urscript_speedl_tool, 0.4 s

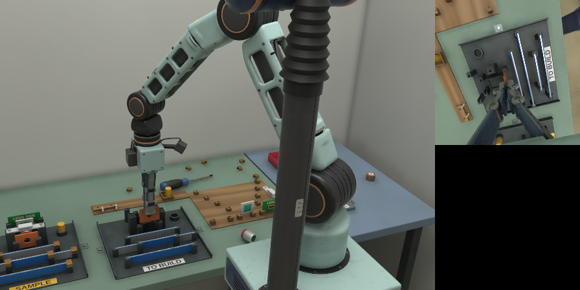R -152 708 1128, 0 100 0, 37 0 -93, 2. Base. Camera 803, 1 43 90, 100 -3 0

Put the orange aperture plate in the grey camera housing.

speedl(in_tool([0.000, 0.000, 0.024, 0.00, 0.00, 0.00]), a=5)
rq_move(255)
set_base([0.000, 0.000, 0.000])
